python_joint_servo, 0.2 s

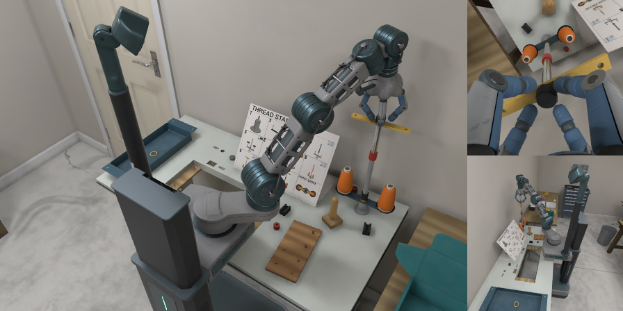R joints 50 -19 30 31 -1 114 -48, 522 -347 449, 7 -5 -100, 95 31 5, 38, tips 0 -29 157, 29 0 158, 0 29 157, -28 0 157. Torso joints 578. Base. Camera -571 -647 1206, 58 50 -65, 60 -79 -7
arm.servo_j([0.879, -0.328, 0.523, 0.542, -0.026, 1.989, -0.845])
arm.gripper.move(0.038)
arm.move_thumb(0.000, -0.029, 0.157)
arm.move_index(0.029, 0.000, 0.158)
arm.move_middle(0.000, 0.029, 0.157)
arm.move_ring(-0.028, 0.000, 0.157)
torso.move(0.578)
base.move(0.000, 0.000, 0.000)

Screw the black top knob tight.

arm.servo_j([0.890, -0.342, 0.523, 0.543, -0.018, 1.986, -1.365])
arm.gripper.move(0.039)
arm.move_middle(0.000, 0.028, 0.157)
